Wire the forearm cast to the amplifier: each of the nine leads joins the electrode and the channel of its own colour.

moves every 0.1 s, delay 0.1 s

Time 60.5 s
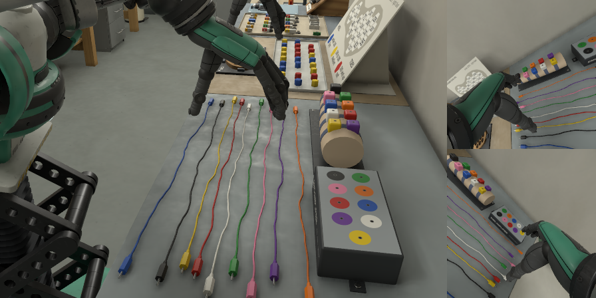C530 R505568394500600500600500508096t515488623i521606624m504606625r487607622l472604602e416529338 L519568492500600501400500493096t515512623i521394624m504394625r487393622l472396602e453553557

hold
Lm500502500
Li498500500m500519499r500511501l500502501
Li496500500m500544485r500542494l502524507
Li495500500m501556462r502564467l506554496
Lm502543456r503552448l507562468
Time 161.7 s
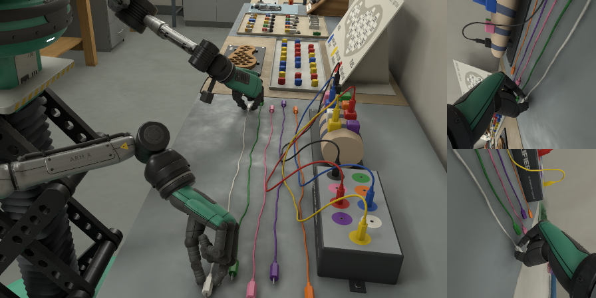C530 R496626371494582443599498486002t515534625i516559626m506543574r490540566l479539560e397582367 L520627528510582556402501517002t515466625i516441627m506457574r490460566l478461559e440573572

R488499502t501506498i501493498m500500497r500500497 L488499502t501492498i502509497m500500497r500500497
R479499504500499500500m500500497r500500497l501501498 L478499503t501494498i501508497m500500497r500500497l500500498
R471499505m500500497r500500497l500500498e479489488 L470499503500501500500m500500497l500500498
R464499506500498500500i501494498m500500497l500500498 L462499503i501507498m500500497r500499498
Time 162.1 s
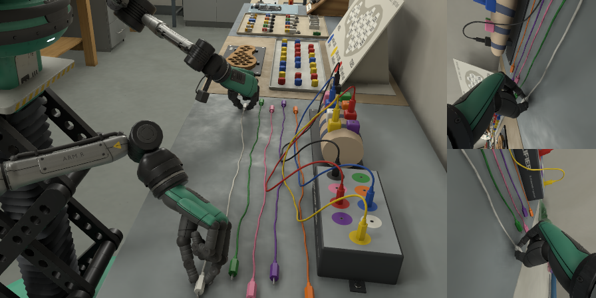C530 R492626372494582443599498487001t515535624i516558625m506544570r490540563l479540556e394581366 L516627528510582556402500517000t515465624i516443626m506456571r490460562l479461556e438572574

R457499508t501507498r500501498l500501498 L455499504501501500500m500500497r499499498l500499498
R454499509500498500500i501494498l500501499 L452500505501501500500t501493498e482485519
R453500509500498500500 L452500505e484484518
R458500508 L457500505500501501500
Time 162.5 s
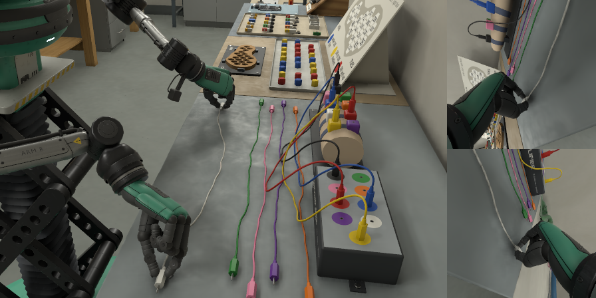C530 R478626374495582443599498489000t515535624i516557625m506544568r490541560l479540554e382574360 L501627529511582556402500519000t515465624i516444626m506456567r490459560l479460554e431568581

R464501507500499501500 L463501504
R472501505 L472501503
R480502503499499501500 L479502502500500500500
R488502502t500503499i500497499 L487502501t500497499i500503499
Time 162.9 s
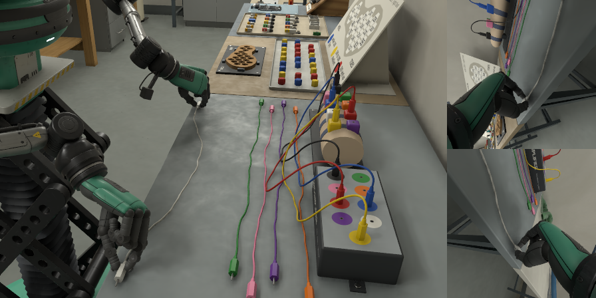C530 R461626377497582443600498492000t515536624i516557625m506544568r490541560l479541554e373565355 L484627531512582556402500520000t516464624i516444626m506456567r490459559l478460554e425563587

Rt500499500i500499500 Lt500501500i500501500
R498501500i500501500 Li500499500
Rt500498500i500501500 Lt500502500
Rt501497500i500502499 Lt500503500i500498499
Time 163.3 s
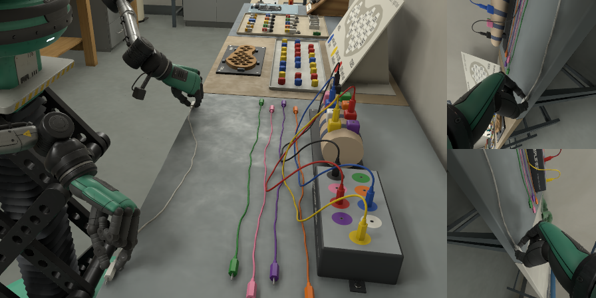C530 R458626378497582442600498492000t515536624i516558626m506544568r490541560l479541554e372563355 L480627531512582556402501521001t515465624i516442626m506456567r490459559l478460554e424562587

Rt501496500i500502500 Lt501503500i500498499
Rt500497500i499503500 Lt500505500i499493499m500500502r500500502l500500502
Ri499503500 Li499493500r500502503l500500503
Rm500500501r500500501l500500501 Lm500500502r500502503l500500503
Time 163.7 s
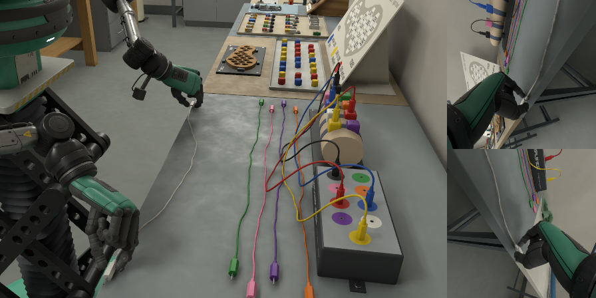C530 R458626378497582442600499492005t515532624i516561625m506544568r490541560l479541554e372563355 L480627532512582556402500520006t515469624i516440625m506456567r490459559l478460554e424562587

Rt500499501i500502500m500500502r500500502l500500502 Lt500500501i500499501m500500502r500501503
R500501500498501497500t500498501i500502500m500501503r500499505 L500500500502499497500i500501500m500500502l500500502
R499502500493503493500m500501503 L499501500505497491500m500500502r500500502
R498502501489505489500m500500502l500500502 L498502499508496486500m500500502r500500502
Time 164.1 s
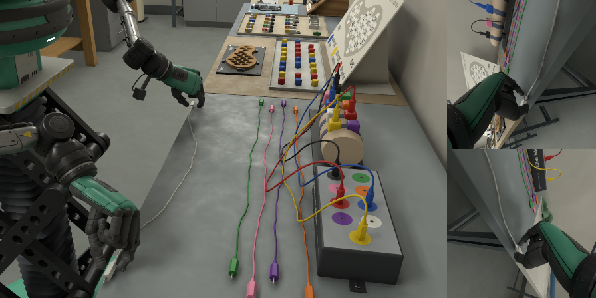C530 R458626378497581442600497492008t515531624i515563625m506544569r491541562l479541556e372564355 L480627532513581557402501520011t515471624i515434626m506456570r490461563l478460557e424562587

R498502502488505488500m500500502r500500502 L498502499508495484500m500500502
R498502503487505487500m500500502 L498503499508495484500m500500502l501501501
R499502502487505488500l500500501 L498503499509495484500m500500502r500499501
R499502502487505488500m500500502l501498502 L498503499509495484500m500500502
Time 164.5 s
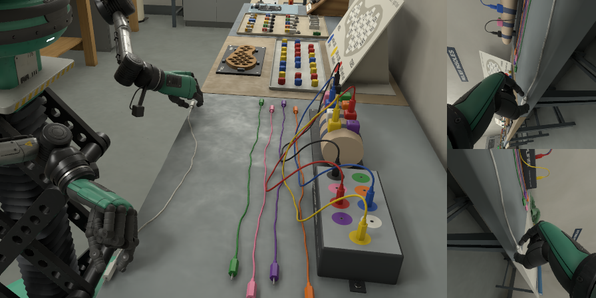C530 R458627378505571430597480486009t515530624i515564625m506544572r491540566l478541557e369572362 L480628532525571566403519515010t515470625i515435625m507457572r490461565l478460558e422571582

R499503502488505487500 L499503499509495484500
R499503502488505487500m500499501l500499501 L499503499508495484500l500500501e493521481
R499503502487505488500 L499503499508495484500e489522480
R500502501490504490500 L499502499507496488500
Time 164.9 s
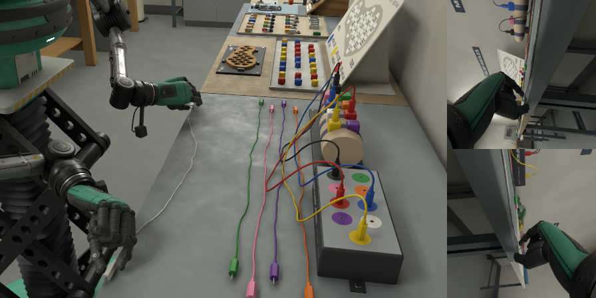C530 R457627378510559420592463485009t515530624i515564625m507544574r491540566l479539559e368580369 L480628531533558574408537513010t515470625i515435625m507457574r490460566l479461559e421579575

R500501501494502495500 L500501500504497493500
L500500500501499498500
hold
hold
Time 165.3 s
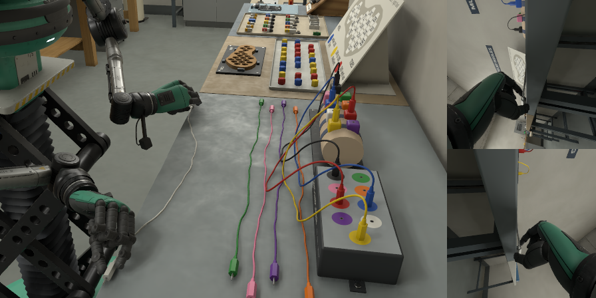C530 R457628378512547413586452486009t515530624i515564625m507543574r491540566l478539559e369584373 L480628531537547580413549511010t515470625i515435625m507457574r490460566l478461560e418584571

R500500500496503501500 L501500499505496500500e493508490
R501501501491506501500 L501501499509493500500e489516480
R502503502489508502500 L501502498511490500500e489519475
R502503502489508502500 L501503499512490499500e491518475
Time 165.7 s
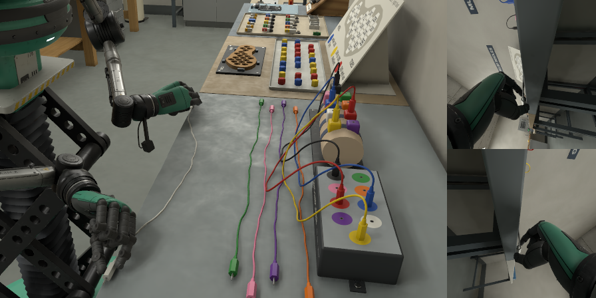C530 R457627378508542410586452485009t515530624i515564625m507543574r491540566l478539559e371585376 L480628531533543584413548510010t515470625i515435625m507457574r490460566l478461560e416587567

R502502502489508502500 L501502499512490499500e492516473
R502502501489507502500 L501503499511491500500e492514475
R501502501491506502500e505510517 L501502499508493500500
R500501500494504501500 L500501499506495500500e496507487
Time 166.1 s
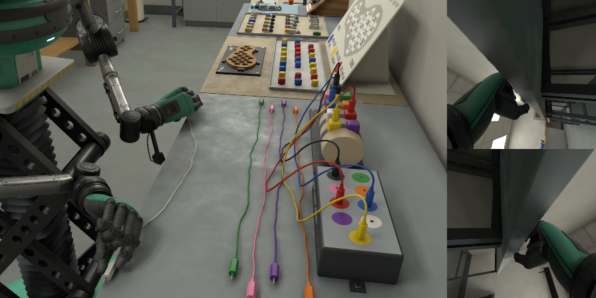C530 R458628379498530405586451483009t515530624i515564625m507543574r491540566l478539559e375591383 L480629531523530593412548506010t515470625i515435625m507457574r490460566l478461560e413593557

hold
L500500500
R500500500
Rt500505500i500496500 Lt500494500i500504500
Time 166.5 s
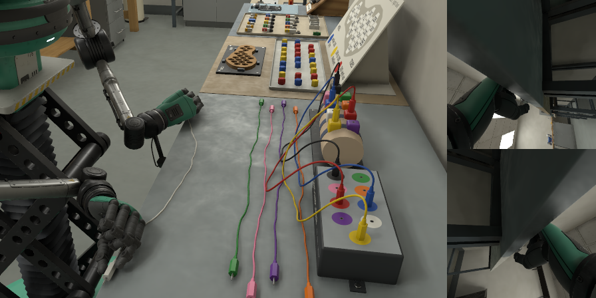C530 R458628379493523403586451483009t515530624i515564625m507543574r491540566l478539559e376593386 L480629531517523596412548504010t515470625i515435625m507457574r490460566l478461560e412595553

hold
Rt500505500 Lt500494500i500504500
Rt500505500i500496500 Lt500494499i501504500
Rt500501500i500496500 Li501504500
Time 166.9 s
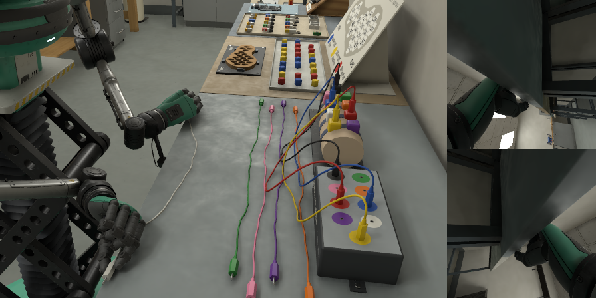C530 R458628379493523403586451483003t515534625i515561625m507543574r491540566l478539559e376593386 L480629531517523596412548505002t515465625i515439625m507457574r490460566l478461560e412595554

Ri500496500 Lt500498499i500501499
Rt501510496i501492497m500500499r499500499 Lt501488496i501512496m500500499r500500499l501500498
Rt502520493i503484494m500500497r500500497l501500497 Lt503477490i504522490m500500497r500500497
Rt502516495i502488495 Lt504470486i506528487l501500497
